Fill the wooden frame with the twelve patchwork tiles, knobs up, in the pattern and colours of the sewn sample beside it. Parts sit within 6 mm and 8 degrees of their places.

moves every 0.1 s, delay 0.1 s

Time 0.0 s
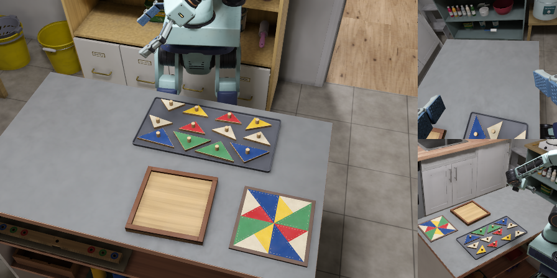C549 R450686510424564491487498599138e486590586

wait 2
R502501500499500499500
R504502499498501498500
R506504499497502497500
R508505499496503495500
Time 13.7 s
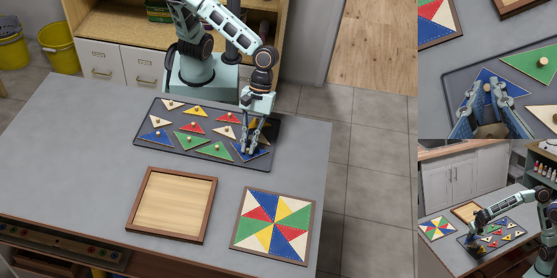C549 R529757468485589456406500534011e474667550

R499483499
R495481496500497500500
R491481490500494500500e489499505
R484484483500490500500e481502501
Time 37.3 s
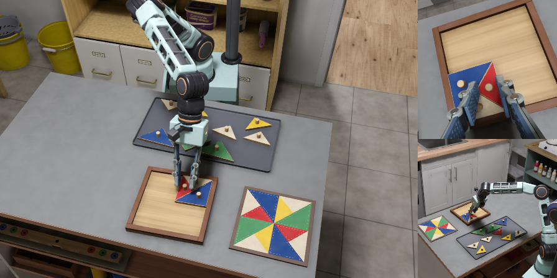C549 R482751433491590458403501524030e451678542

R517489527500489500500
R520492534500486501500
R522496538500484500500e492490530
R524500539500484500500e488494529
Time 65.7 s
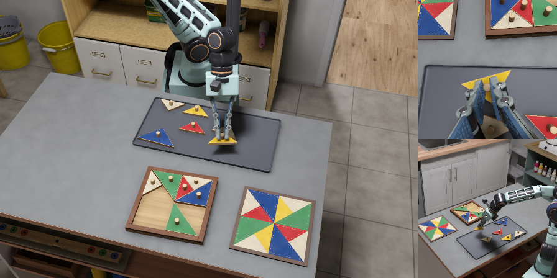C549 R506745470501590456400501499011e450668567

R459500462500507501500
R460500463499507501500
R460500463499507500500
R461500463499506500500
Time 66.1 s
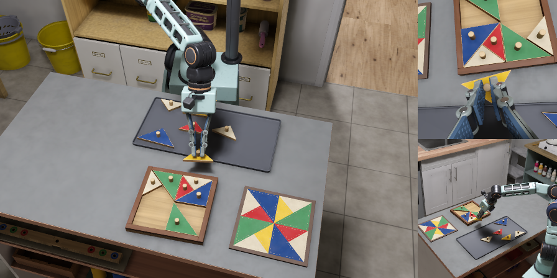C549 R489745453496590456400501510011e447672559

R460503462499506500500
R462507464499506501500
R466509468499506501500
R475511476499504500500
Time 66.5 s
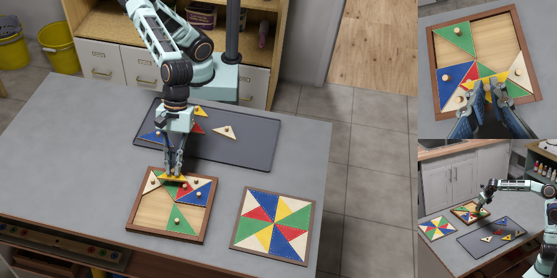C549 R471747437493590457402501519011e443679548

R484511484499503500500
R492508492
R498505497
R500503500
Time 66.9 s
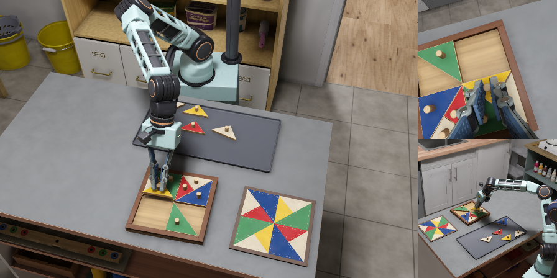C549 R463751429490590457403501523011e441684542

hold
hold
hold
R501501501
R501502502500500501500
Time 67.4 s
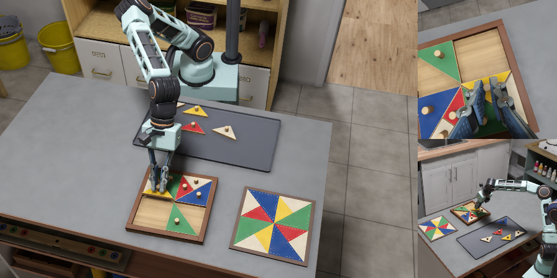C549 R463752429490590457403501523011e441684542

R501503501
R500505500
R500506500
R500505501
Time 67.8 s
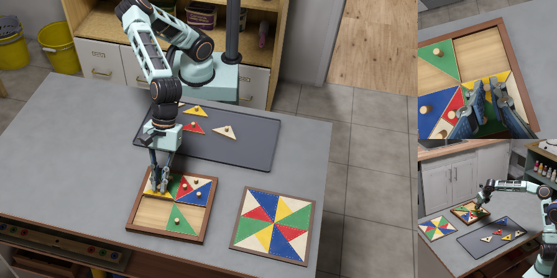C549 R463754429489589457403500523011e442683542

R500504501
R500503500
R500502500
hold
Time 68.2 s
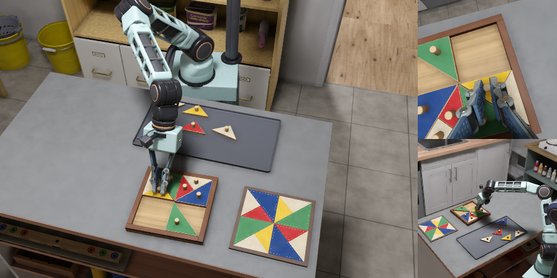C549 R463756430489590457403500523011e441684542

hold
R500500500500500500510
R500500500500500500509
hold
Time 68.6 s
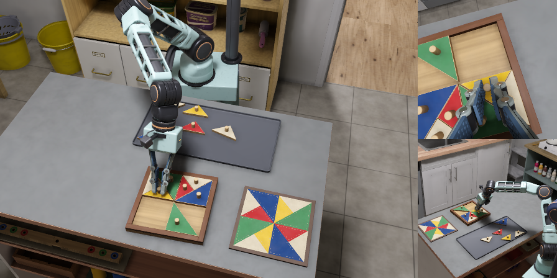C549 R463756430490589457403500523020e441684542

hold
hold
R500498500
R500494500500500500510
R500489500
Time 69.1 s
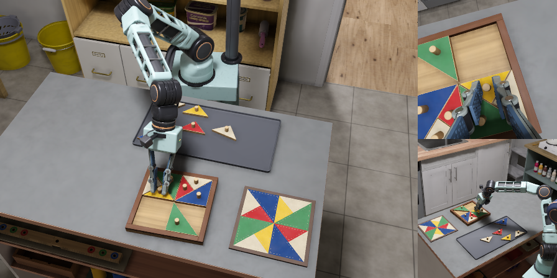C549 R463756430490590457403500523020e441684542

R500486502
R499485508500501500500
R498485515499503500500
R498486526499505500500
